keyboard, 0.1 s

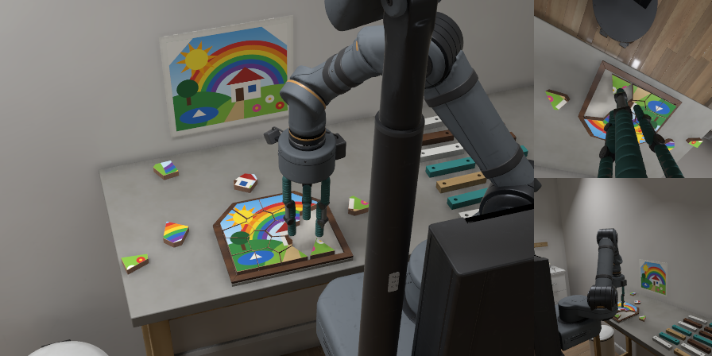R 49 1098 1171, 0 100 0, -7 0 -100, 43. Base. Camera 1947, -1 64 77, 100 2 0

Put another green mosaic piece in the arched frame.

> d12 f1 w12 q9
